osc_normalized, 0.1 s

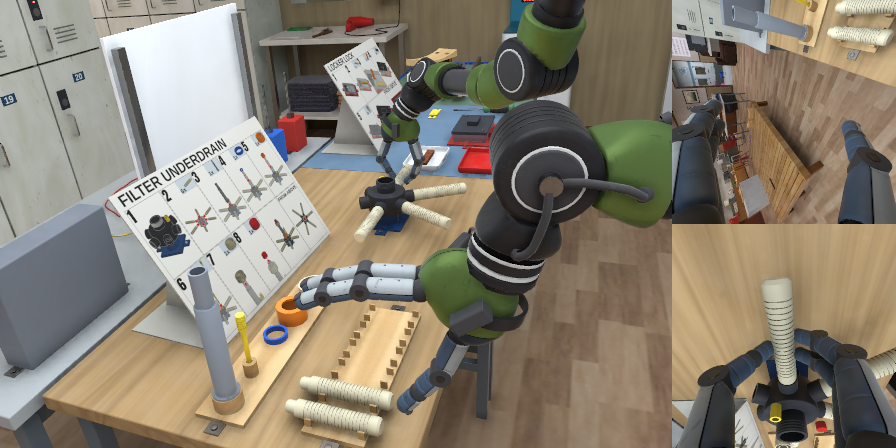R 428 -613 67, 2 11 -99, -99 16 0, 18, tips 0 -18 144, 12 17 146, -12 17 146. L 356 223 246, 83 1 -56, -56 0 -83, 126, tips 0 75 145, 12 -74 147, -12 -74 147. Base. Camera 257 630 590, 24 -86 -45, -97 -22 -10

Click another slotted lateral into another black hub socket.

[0.004, -0.002, 0.000, 0.000, 0.000, 0.000, 0.94, 0.000, 0.000, 0.000, 0.000, 0.000, 0.000, 0.000, 0.000, 0.000, 0.000, 0.000, 0.000, 0.000, 0.000, 0.000, -1.00, 0.000, 0.000, 0.000, 0.000, 0.000, 0.000, 0.000, 0.000, 0.000, 0.000, 0.000, 0.000]
